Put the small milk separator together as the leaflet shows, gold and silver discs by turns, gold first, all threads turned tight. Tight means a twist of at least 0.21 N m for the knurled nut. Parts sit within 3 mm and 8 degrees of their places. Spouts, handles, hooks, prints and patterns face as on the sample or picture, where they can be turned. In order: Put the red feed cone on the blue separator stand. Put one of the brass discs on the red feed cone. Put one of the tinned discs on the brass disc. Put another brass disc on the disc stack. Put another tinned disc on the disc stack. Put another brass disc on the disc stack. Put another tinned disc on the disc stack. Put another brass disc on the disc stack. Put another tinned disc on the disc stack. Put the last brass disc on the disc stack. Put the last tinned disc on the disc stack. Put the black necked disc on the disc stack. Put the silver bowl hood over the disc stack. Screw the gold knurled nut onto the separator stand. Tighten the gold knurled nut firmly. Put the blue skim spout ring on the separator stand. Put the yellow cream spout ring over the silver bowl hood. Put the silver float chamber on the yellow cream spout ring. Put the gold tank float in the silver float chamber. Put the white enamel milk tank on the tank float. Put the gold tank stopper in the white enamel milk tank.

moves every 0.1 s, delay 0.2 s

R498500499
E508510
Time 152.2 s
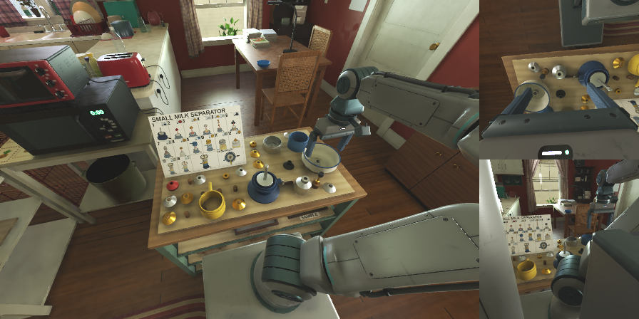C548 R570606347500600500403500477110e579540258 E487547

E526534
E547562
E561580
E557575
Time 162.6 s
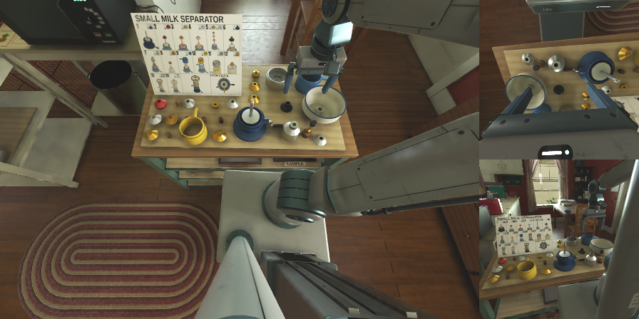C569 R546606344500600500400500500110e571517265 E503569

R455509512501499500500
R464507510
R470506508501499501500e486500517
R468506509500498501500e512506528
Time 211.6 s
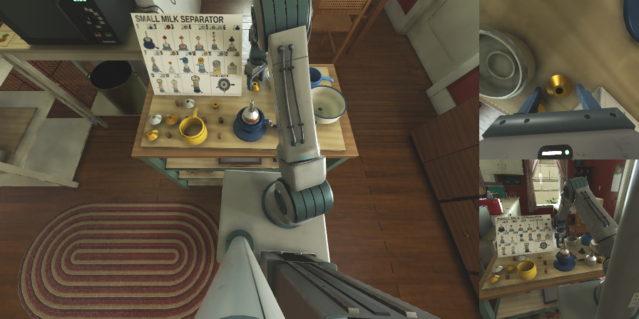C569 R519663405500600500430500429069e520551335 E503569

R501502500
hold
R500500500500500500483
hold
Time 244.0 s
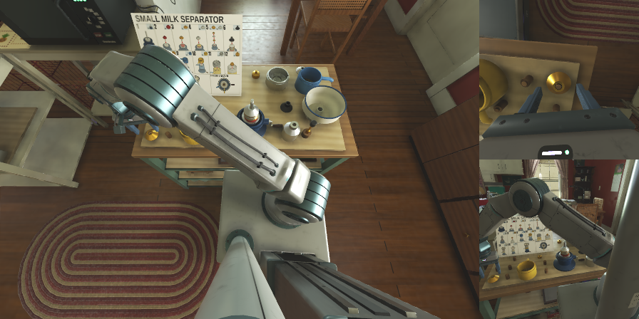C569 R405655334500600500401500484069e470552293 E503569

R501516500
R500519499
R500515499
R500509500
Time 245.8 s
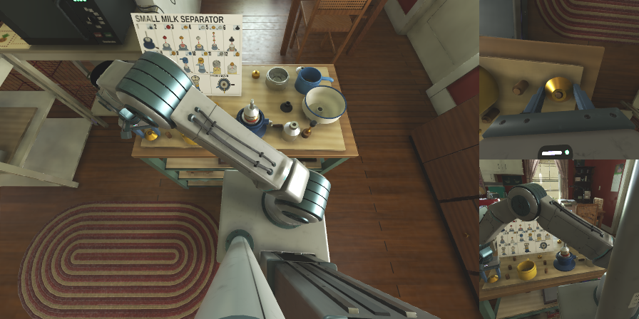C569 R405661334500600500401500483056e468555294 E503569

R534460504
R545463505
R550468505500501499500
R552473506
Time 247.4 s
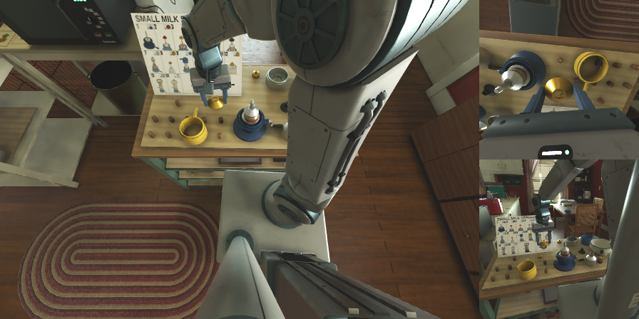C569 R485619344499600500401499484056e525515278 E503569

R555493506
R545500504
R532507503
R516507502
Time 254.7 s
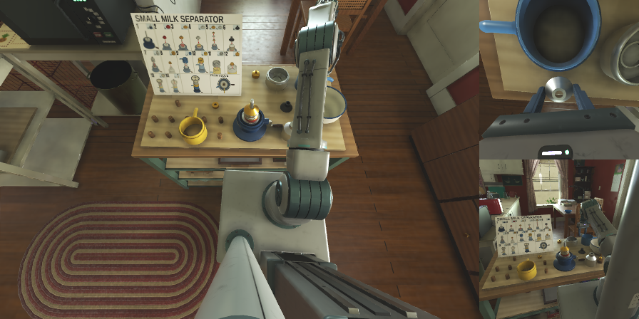C569 R581651431500600500401501485055e550572349 E503569

R493445492
R491446489
R488447485
R485448482
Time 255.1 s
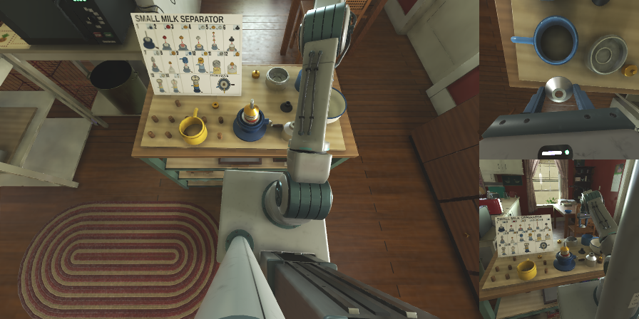C569 R578627428500600500401500485055e549561344 E503569

R482451478
R479455475
R476459470
R473463467e479465467
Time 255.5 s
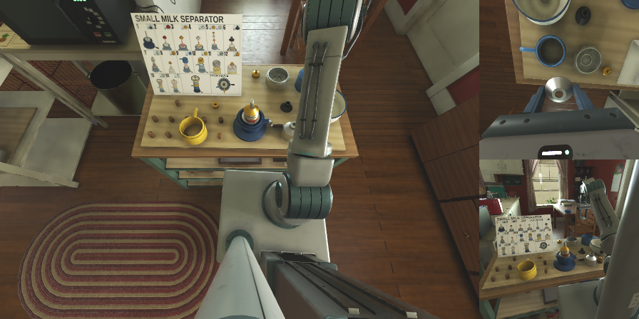C569 R571606420501600500401501485055e543546334 E503569

R470469464e478465463
R468474461e481467460
R467480459e485469456
R466484458e488472455
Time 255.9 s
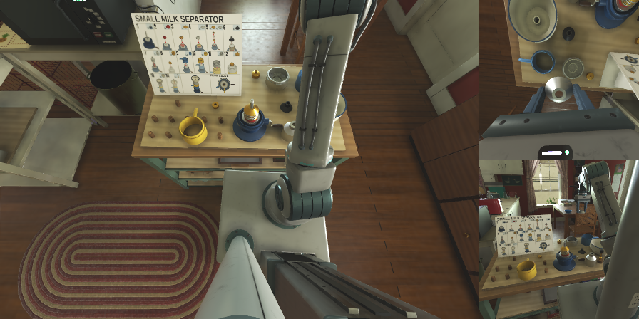C569 R558590404501600500401501484055e535531318 E503569

R465489458e491474454
R464493457499500501500
R464498456
R464501456
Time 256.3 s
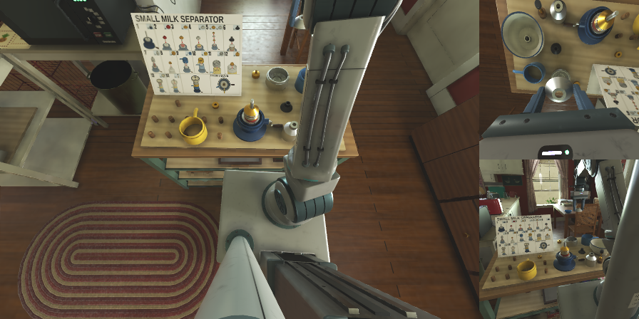C569 R545586388501600500401501485055e531520299 E503569

R464506457
R465510458
R466515459500500500500
R467520460
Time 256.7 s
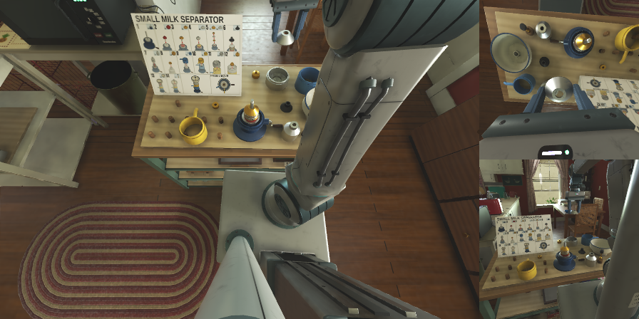C569 R530587370500600500401500485055e534515281 E503569

R470528463
R474536468
R479543475
R485547482
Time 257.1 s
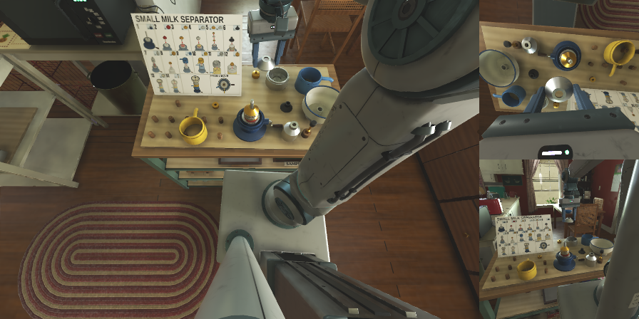C569 R517597354500600500401500485055e537513271 E503569

R491542490
R496532495
R499517498
R501506500
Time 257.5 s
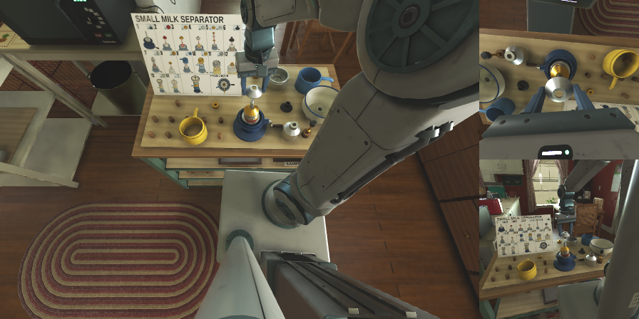C569 R511615347500600500401500485055e534513274 E503569

hold
hold
R500500500
hold
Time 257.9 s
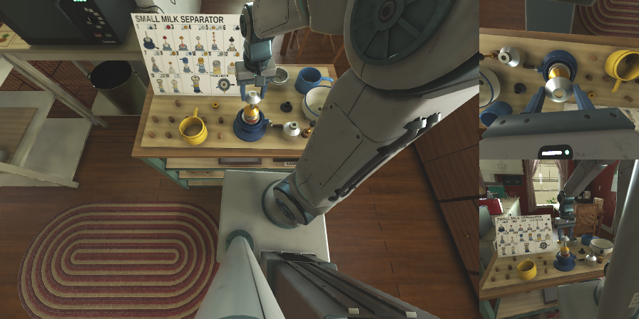C569 R512618347500600500401500485055e534514275 E503569

hold
R500510500
R500521500
R500526500
R500525500
R500523499
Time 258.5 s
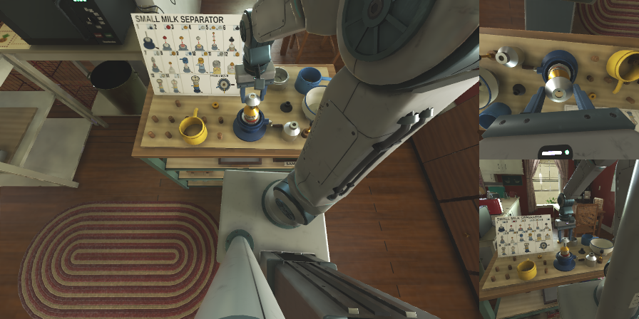C569 R511624347500600500401500485055e531514278 E503569

R500521500
R500514500
R500507500500499500514
hold
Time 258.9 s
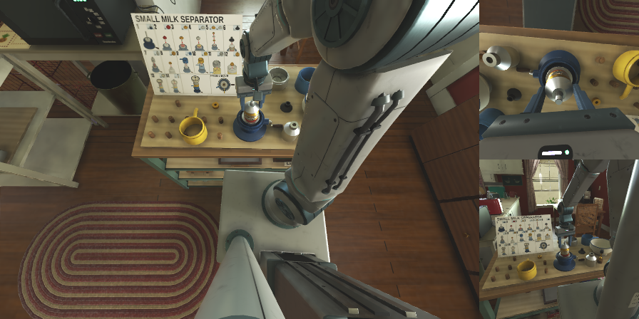C569 R512633347500600500401500485055e528516283 E503569

hold
hold
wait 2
R501484500
R503469501
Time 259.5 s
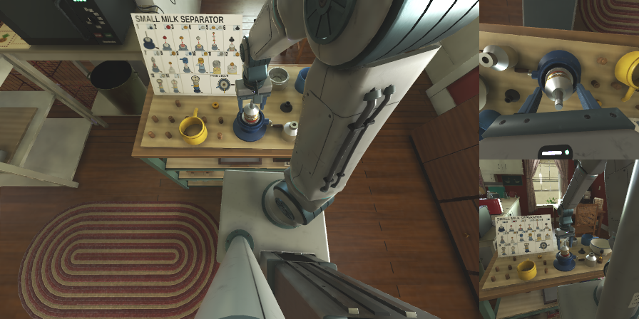C569 R511634347500600500401500484069e528516284 E503569

R511459506
R520460512
R532473520500501500500
R541489524
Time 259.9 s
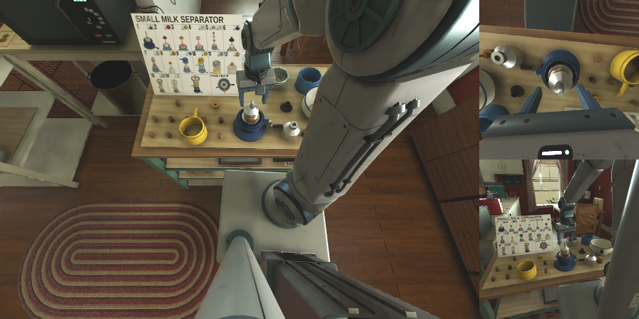C569 R516619350500600500401500484069e534514277 E503569

R544507526
R543518526500500500471
R541526525e490511536
R539531523500501500500
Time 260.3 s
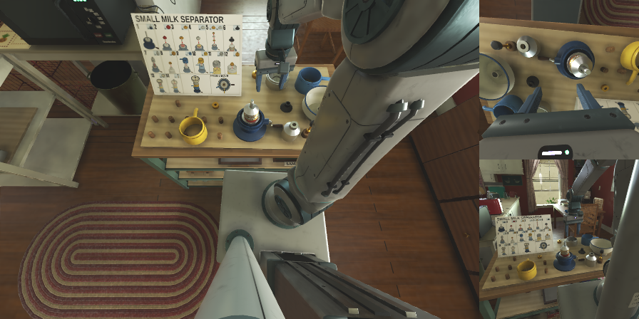C569 R531618359500600500401500485069e533515284 E503569

R535536521
R532539519
R527543516
R522545513
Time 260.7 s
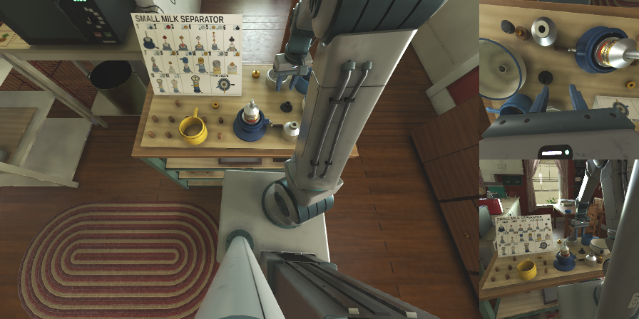C569 R547632368500600500401499486040e531522301 E503569

R514541508
R507532504
R502517501
hold
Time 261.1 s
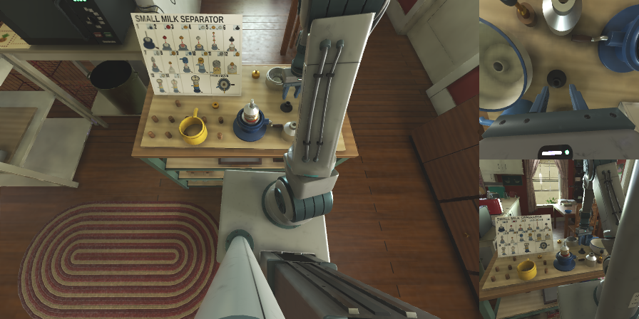C569 R555651373500600500401500486040e533529315 E503569

R501500500
hold
R500500500
hold
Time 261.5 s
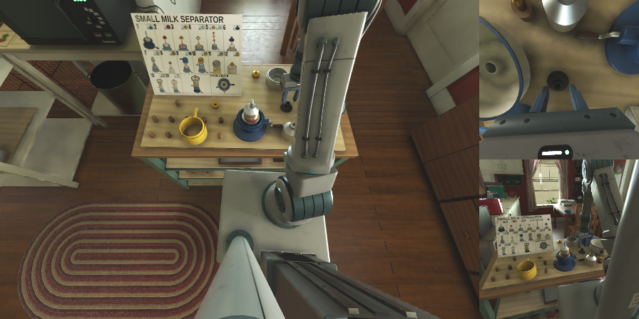C569 R555652373500600500401500486040e533530316 E503569

hold
hold
R501507501
R502514502
R502516502
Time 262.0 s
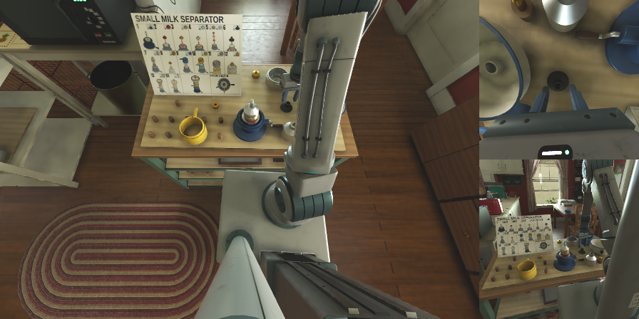C569 R555653373500600500401500486040e533530317 E503569

R501514500500501500500
R500509500
R500505500
hold
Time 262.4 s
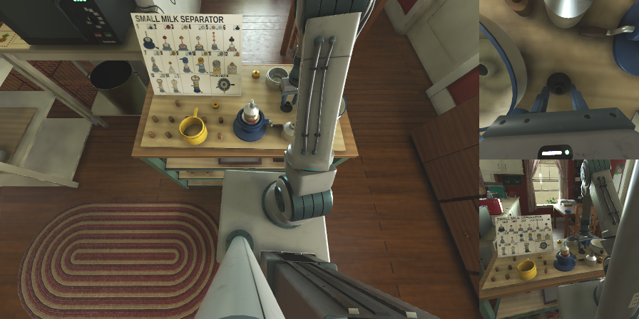C569 R556659373500600500401500487040e534533320 E503569

hold
R500500500500500500477
hold
hold
hold
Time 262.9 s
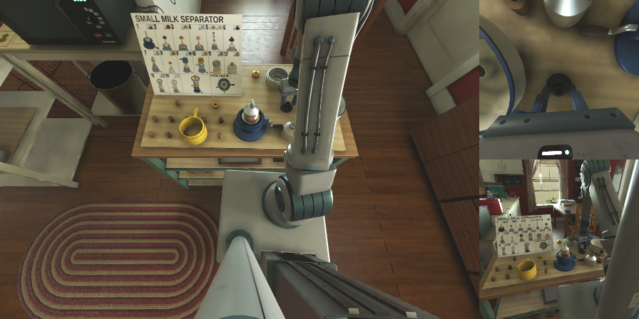C569 R556659374500600500401500487025e534533321 E503569

hold
R500500500500500500494
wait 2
R499486499
R497470498
R492458494
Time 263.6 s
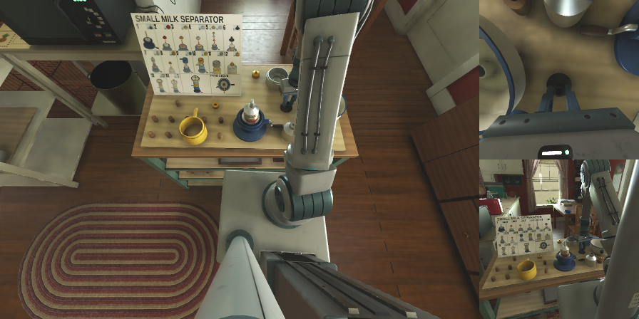C569 R555656373500600500401500487022e533533319 E503569

R485454491
R479454487
R475456485500499500500
R472459483
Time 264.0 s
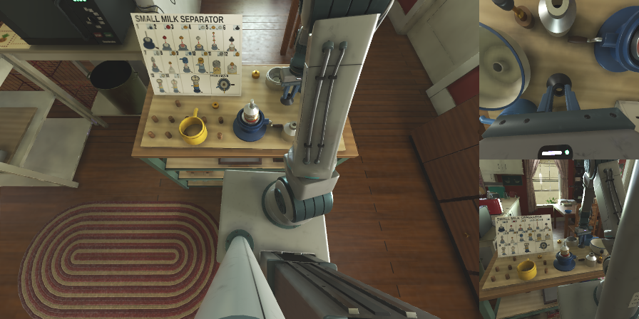C569 R548637369500600500401500487022e532523305 E503569

R469462481
R467465480499500500500
R465468479
R463471478
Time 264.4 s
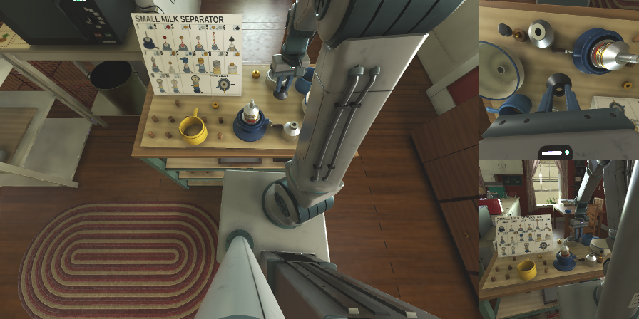C569 R537623362500600500401500486022e532517288 E503569

R461474477500499500500
R460478476
R461484477
R469496482
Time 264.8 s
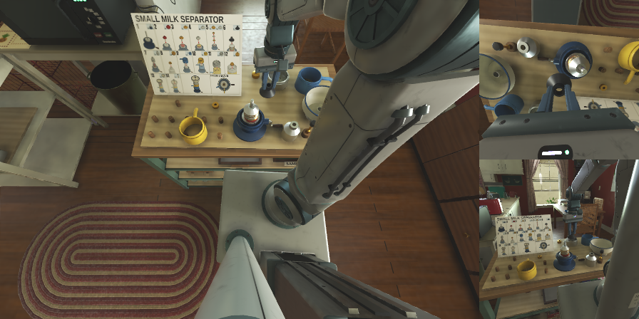C569 R519611351500600500401500485022e535513275 E503569

R480506488
R490507494
R497503498
hold
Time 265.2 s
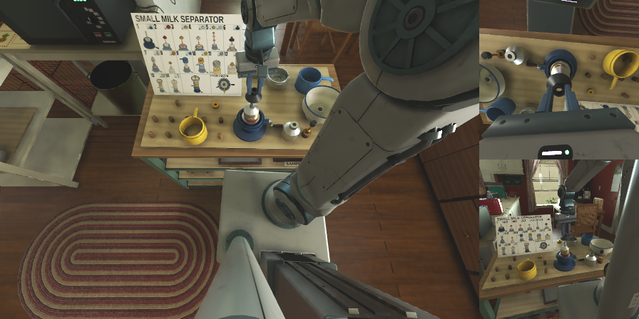C569 R512612347500600500401500485022e536513272 E503569

hold
hold
R501510500
R501521500
R501526500
